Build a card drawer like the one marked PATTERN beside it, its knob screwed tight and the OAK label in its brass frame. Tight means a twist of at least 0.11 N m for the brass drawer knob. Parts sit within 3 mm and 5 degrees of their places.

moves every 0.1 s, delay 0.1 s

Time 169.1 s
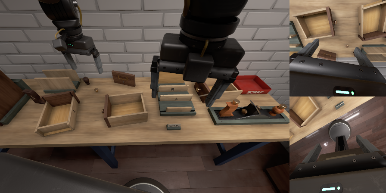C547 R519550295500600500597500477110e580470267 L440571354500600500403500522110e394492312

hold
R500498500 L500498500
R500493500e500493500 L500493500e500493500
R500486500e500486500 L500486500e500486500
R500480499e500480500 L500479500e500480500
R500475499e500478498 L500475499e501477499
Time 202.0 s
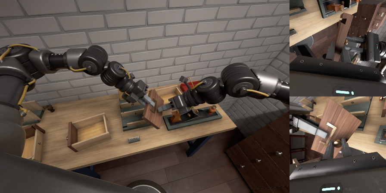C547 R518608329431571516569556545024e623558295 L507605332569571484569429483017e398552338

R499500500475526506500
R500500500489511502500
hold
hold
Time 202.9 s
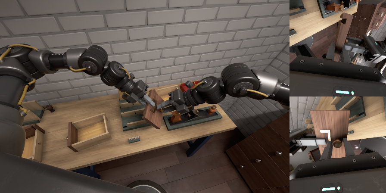C547 R517608329431571515572569509034e623560295 L507605332569571484569429484017e398552338

R500499500539460491500
R500500499540459491500
R500499500541458491500
R500500500542458491500e500491501
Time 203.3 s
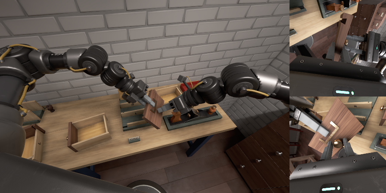C547 R517608329431571516555537575033e623558295 L507605332569571484569429484017e398552338

R501500500542458491500
R500499499541458491500
R500499500541458490500
R500500500541458490500
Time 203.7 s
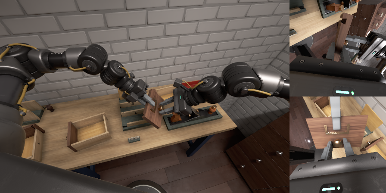C547 R517607329431571516503480598033e623554295 L507604332569571484569429484017e398552338

R500500500542458491500
R500499499541458491500e501492500
R500500499541459491500
R500500500541458491500
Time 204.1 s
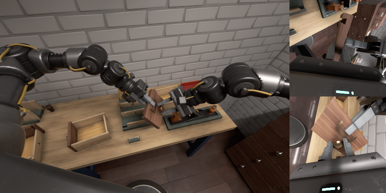C547 R518607329431571517454440565033e623552295 L507604332569571484569429484017e398552338

R500501500541458491500
R500499500542458491500e501493500
R500499499541458491500 Le499501501
R500499499542458490500
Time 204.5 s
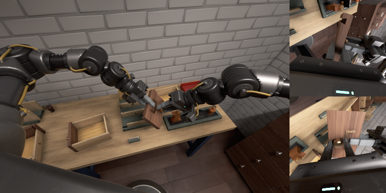C547 R517609329431570517428434480033e623552295 L507606332569571483569429484017e398553338

R500501499541458490500e498492501
R500498500541458491500
R500500500541458491500
R500501500541458491500
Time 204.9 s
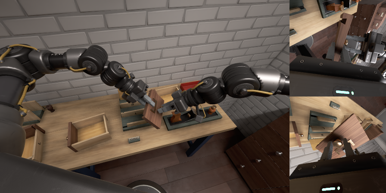C547 R518608329431570516454474415033e623547295 L507605332569571484569429484017e398552338

R500500500542457491500
R500500500542457491500e497491501
R500499499542458491500
R500499499541458490500
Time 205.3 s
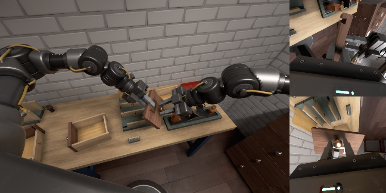C547 R517608329431570516510531405033e622546295 L507605332569571484569429484017e398553338

R500500499541458490500
R500500500538461491500
R500500500525474495500
hold
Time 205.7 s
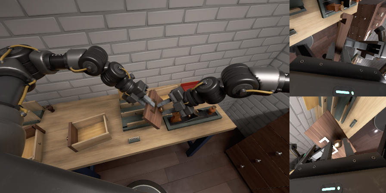C547 R518608329431571516558567453033e622543296 L507605332569571484569429484017e398553338

R500500499502498500500
R500500499
hold
R500500500500500500467
hold
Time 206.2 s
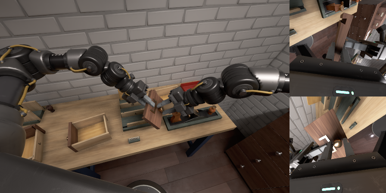C547 R517608329431570516560568459033e622543296 L507605332569571484569429484017e398553338

hold
hold
hold
hold
R500500500491509502500
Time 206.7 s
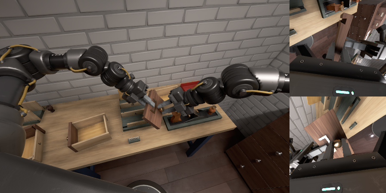C547 R517608329431570516560568459024e622543296 L507605332569571484569429484017e398553338

R500500500476525505500
R500500500464537508500e502503499
R500500499459542509500
R500499499459542509500
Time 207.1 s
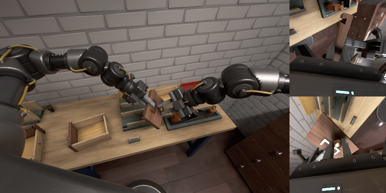C547 R517608329431570516540556427024e622544295 L507605332569571484569429484017e398553338

R500499500459542509500
R500500500458542509500
R500500500459542510500
R500500499459542510500e501504499
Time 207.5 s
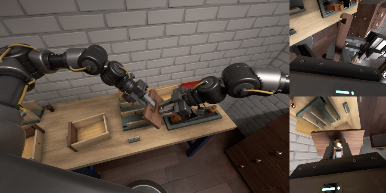C547 R517607329431570516482505402024e623546295 L507604332569571484569429484017e398552338

R500500499458542509500
R500499499458542509500
R500500499458542509500
R500500500459542509500
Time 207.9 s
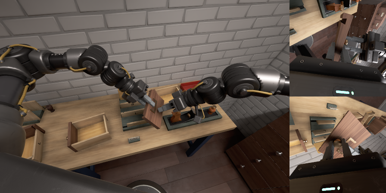C547 R517608329431570516440457433024e623548295 L507605332569571483569429484017e398552338

R500500500459542510500
R500500500458543510500
R500499499459542509500e500503500 Le499500501
R500499499459542509500
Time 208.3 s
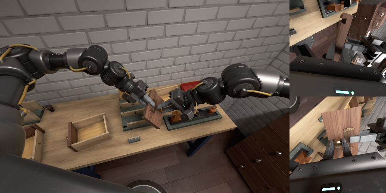C547 R517608329431571517432429518024e623552295 L507605332569571483569429484017e398552338

R500499499459542509500
R500500500459542510500
R500500500459542510500e500505500
R501500500459542510500
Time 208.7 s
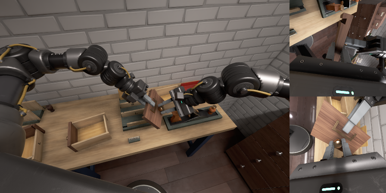C547 R517608329432571517472453584024e623554295 L507605332569571483569429484017e398552338

R500499499459542509500
R500500499458543509500
R500499500459542509500
R500500500459542510500e501504499
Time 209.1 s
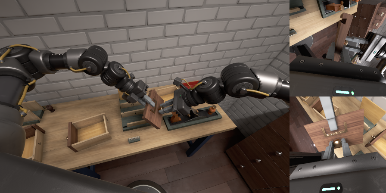C547 R517608329432571516531508595024e622556295 L507605332569570483568429484017e397552338

R500500500459542509500
R501499499458543509500
R500499499459542509500
R500500499468533508500
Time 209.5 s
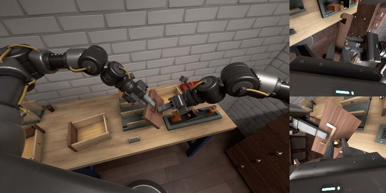C547 R517608329432571516567553552024e622558295 L507605332569570484569429484017e397552338

R500500500483518504500
hold
hold
hold
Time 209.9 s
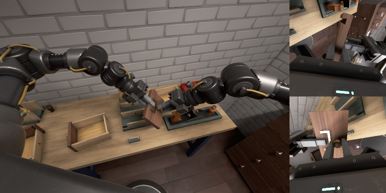C547 R517608329431571516572569502024e622560295 L507605332569571484569429484017e398552338

R500499499500500500510
R500499499500500500509
hold
hold
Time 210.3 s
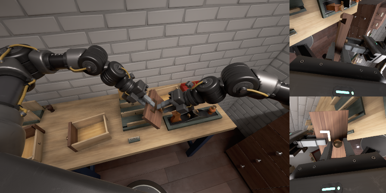C547 R517608329431571516572569502034e622560295 L507605332569571484569429484017e398552338

R500500500509491498500
R500500500524475495500
R500500500536463492500e501492500
R500500500541458491500
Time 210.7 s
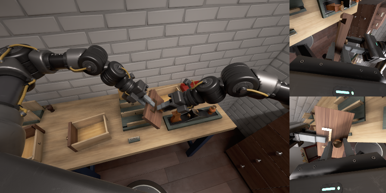C547 R517608329431571516572565522033e622560295 L507605332569571484569429484017e398552338

R500500499542458490500
R500500499541458491500
R500500499541458491500
R500500500541458491500e500491500 Le499501500
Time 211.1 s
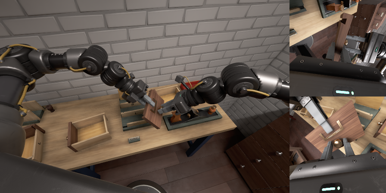C547 R517608329431571516539518590033e623557295 L507605332569571484569429484017e398552338

R500499500542458490500
R500499500542458490500
R500500499541458491500
R500500500541457491500
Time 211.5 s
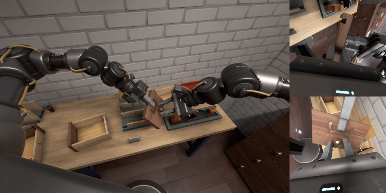C547 R517608329432571517482461590033e623554295 L507605332569571484569429484017e398553338

R501500500541458491500
R500500500541458491500e500492500 Le499500501
R500500499542458491500
R500499499542458491500
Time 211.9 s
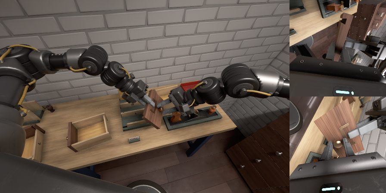C547 R517608329431571516436430532033e623552295 L507605332569571484569429484017e398552338

R500499500542458491500
R500500500541458490500
R500500500541458490500e500491501
R500500500541458491500
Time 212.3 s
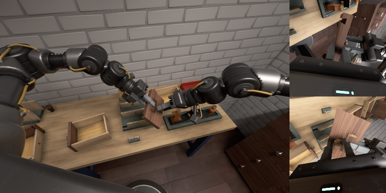C547 R518607329431570517430440461033e623549295 L507604332569571484569429484017e398552338

R500499500542457491500
R500500499542457491500
R500499499542458491500e499491500
R500500499541458491500
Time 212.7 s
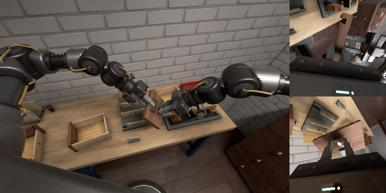C547 R518608329431570516473495404033e623547295 L507605332569571484569429484017e398552338

R500499500541458491500
R500500500542458490500
R500500500542458490500
R500500499541458491500
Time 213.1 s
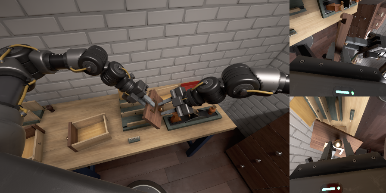C547 R518608329431570516524544413033e622544295 L507605332569571484569429484017e398552338

R500500499532466493500e499492500
R500500500517482496500
hold
hold
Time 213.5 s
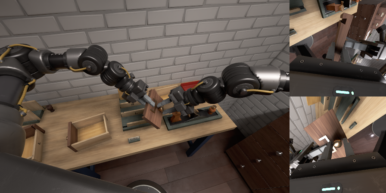C547 R517607329431571516560568459033e621541296 L507605332569571484569429484017e398552338

R500500499500500500500
hold
R500500499500500500467
hold
hold
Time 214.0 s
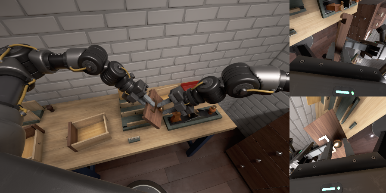C547 R517608329431571516560568459033e621541296 L507605332569571484569429484017e398552338

hold
R500499500498503501500
R500499500484516504500
R500499500469531507500
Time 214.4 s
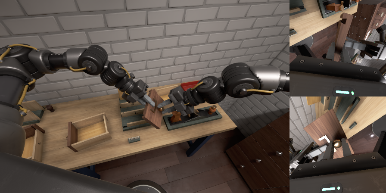C547 R517608329431571516560568457024e622541296 L507605332569571484569429484017e398552338

R500500500461540509500
R500500500459542509500
R500500499459542509500
R500500499459542509500e500504500
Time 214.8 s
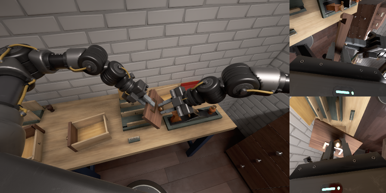C547 R517607329431570516527546415024e622544295 L507605332569571484569429484017e398552338

R500500499459542509500
R500500500459542509500
R500500500459542509500
R500500500459542509500
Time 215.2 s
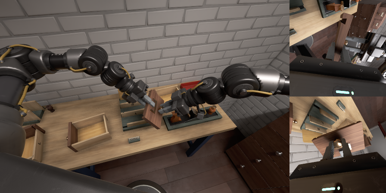C547 R517608329431570516468490406024e623547295 L507605332569571483569429484017e398552338

R500500500459542510500e501504499 Le499500501
R500499499459542509500
R500499499458542509500
R500499499459542509500
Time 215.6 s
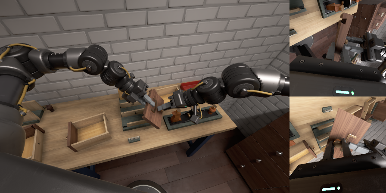C547 R517607330431570517431442458024e623549295 L507605332569571484569429484017e398552338

R500500499458543510500
R500500499459542510500
R500500500459542510500
R500499500459542509500e499503501
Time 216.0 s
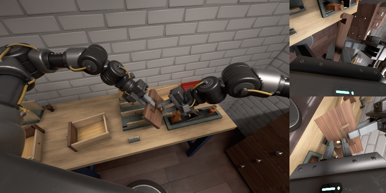C547 R517607329431571517442433547024e623552295 L507604332569571483569429484017e398552338

R500499500459542509500
R500499499459542509500
R500500499459542510500
R500500499459542510500e501505499
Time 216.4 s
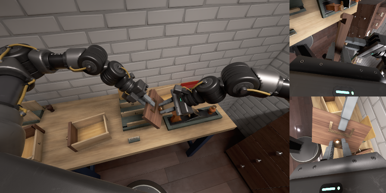C547 R518607329432571517493471596024e623554295 L507604332569570483568429484017e398552338

R501500500459542510500
R501499500459542509500
R500499499459542509500
R500499499459542509500
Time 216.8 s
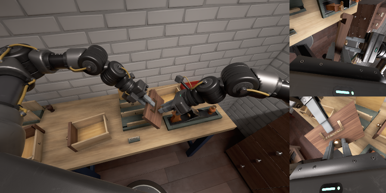C547 R518608329432571516549528582024e622557295 L507605332569571484569429484017e398552338

R500500499459542510500e502505498
R500499500461540509500
R501500500474526506500
hold
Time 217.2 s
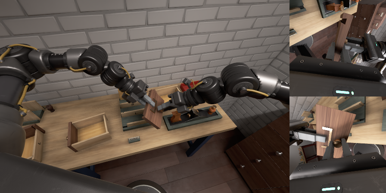C547 R517608329431571516573566518024e622559295 L507605332569570484569429484017e398552338

L500499499500500500500
R500499499500500500500
hold
hold
R500499500500500500510
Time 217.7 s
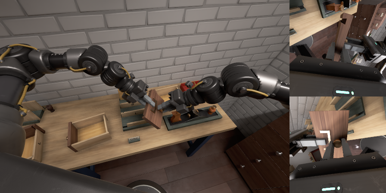C547 R517608329431571515572569504024e622559295 L508605332569571484569429484017e398552338

R500500500500500500509
hold
hold
R500499500509491498500
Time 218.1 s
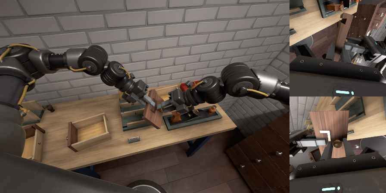C547 R517608329431571515572569504033e622559295 L507605332569571484569429484017e398552338

R500499499524476495500
R500500499536463492500
R500501499540459491500
R500500500542458491500e501490500
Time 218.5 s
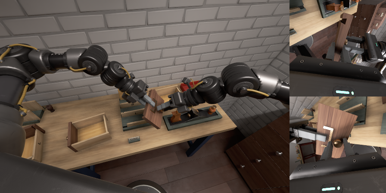C547 R518608329431571516570558542033e623559295 L507605332569571484569429484017e398552338

R500499500541458491500
R500499500541458490500
R500500500541458490500
R500500500541458491500
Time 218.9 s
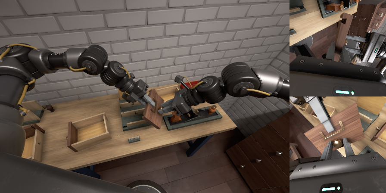C547 R517607329431571516538517591033e623555295 L507604332569571484569429484017e398552338

R500500500541458491500
R500500499541458491500
R500500499541458491500e500492500
R500499500542458491500
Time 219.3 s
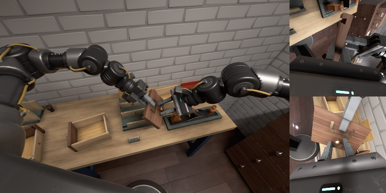C547 R517608329431571516474455585033e623553295 L507604332569571484569429484017e398552338

R500499500541458491500
R500500499541458491500 L499500500
R500500500541458491500
R500500500541459491500 L500499500
